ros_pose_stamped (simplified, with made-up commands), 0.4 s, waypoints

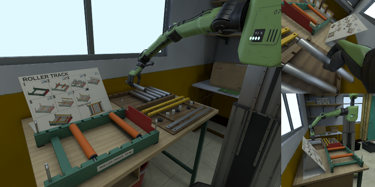R 239 -678 132, -2 0 -100, 97 23 -2, 25, tips 18 27 124, 20 68 125, 4 67 126, -12 66 121. Base. Camera 708 253 445, -46 -82 -34, -88 47 4
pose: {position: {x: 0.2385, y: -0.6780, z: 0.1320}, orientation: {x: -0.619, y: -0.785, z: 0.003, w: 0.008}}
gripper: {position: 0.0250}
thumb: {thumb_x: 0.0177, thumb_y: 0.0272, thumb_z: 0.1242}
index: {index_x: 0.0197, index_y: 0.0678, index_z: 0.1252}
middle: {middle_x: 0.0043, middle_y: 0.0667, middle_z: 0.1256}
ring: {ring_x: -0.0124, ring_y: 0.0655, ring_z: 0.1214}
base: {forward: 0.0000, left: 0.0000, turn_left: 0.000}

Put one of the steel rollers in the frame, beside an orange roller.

pose: {position: {x: 0.2368, y: -0.6771, z: 0.1440}, orientation: {x: -0.623, y: -0.783, z: 0.007, w: 0.005}}
gripper: {position: 0.0103}
thumb: {thumb_x: 0.0177, thumb_y: 0.0672, thumb_z: 0.1062}
index: {index_x: 0.0198, index_y: 0.0428, index_z: 0.1162}
middle: {middle_x: 0.0048, middle_y: 0.0535, middle_z: 0.1205}
ring: {ring_x: -0.0119, ring_y: 0.0608, ring_z: 0.1200}
base: {forward: 0.0001, left: 0.0000, turn_left: 0.000}
